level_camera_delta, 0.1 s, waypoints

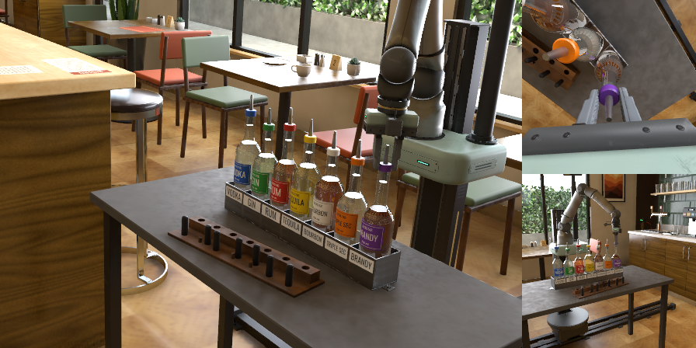R 308 462 1477, 0 100 0, 100 0 2, 29. Base. Camera 749, 2 32 95, 100 -6 0

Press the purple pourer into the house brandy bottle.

R500500501500500500527 B500499500
